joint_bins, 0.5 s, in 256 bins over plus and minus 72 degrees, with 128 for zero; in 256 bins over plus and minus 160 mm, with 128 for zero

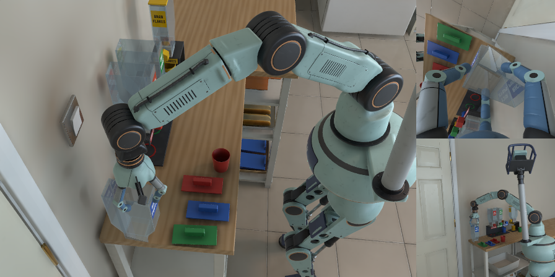R joints -30 45 62 -3 68 36, 545 320 1017, 0 0 -100, 100 -9 0, 63, tips 0 -38 147, 35 20 147, -34 20 146. Torso joints 302. Base. Camera 317 843 1878, 7 -64 -76, -99 -10 -1

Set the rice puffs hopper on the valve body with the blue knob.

128 126 128 128 131 128 78 128 134 125 118 122 124 139 122 124 128 128 128 128
